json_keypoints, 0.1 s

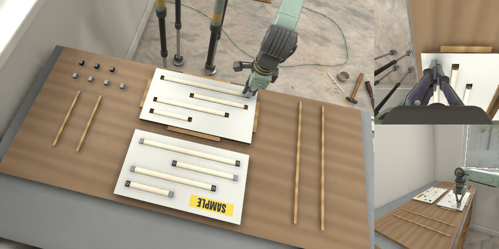R 523 351 60, 0 0 -100, 100 8 0, 0. Base. Camera 971 246 737, -36 -9 -93, -31 95 3
{"arm": {"points": [523.2, 351.0, 180.0, 513.3, 350.3, 60.0, 533.3, 352.0, 60.0]}, "base": [0.0, 0.0, 0.000]}

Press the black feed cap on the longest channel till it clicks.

{"arm": {"points": [523.2, 351.1, 169.3, 513.3, 350.3, 49.3, 533.3, 352.0, 49.3]}, "base": [0.0, 0.2, 0.000]}
